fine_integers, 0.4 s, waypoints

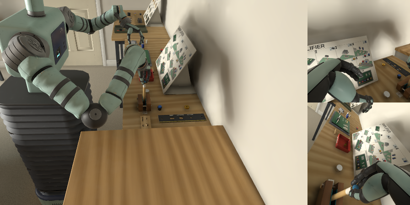R 465 -46 151, 0 0 -100, 54 84 0, 6, tips 13 30 105, 20 48 106, 5 49 106. L 425 226 243, 0 -64 -77, -100 0 0, 44, tips 12 -11 105, 20 -68 106, 5 -68 106. Base. Camera 429 -927 673, 8 80 -59, 100 -7 3
46547,-4579,15114,8867,30114,24,600,1261,2951,10465,2031,4756,10552,513,4868,10558,42486,22565,24287,18222,-18150,6597,4414,1220,-1084,10460,1992,-6755,10573,503,-6761,10564,0,0,0

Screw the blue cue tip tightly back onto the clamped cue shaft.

46541,-4583,15133,1766,31393,-12,1245,1266,2566,10419,2037,5077,10487,506,5281,10514,42462,22582,24277,18220,-18146,6600,4417,1229,-1120,10468,1999,-6689,10584,498,-6679,10571,17,-4,0
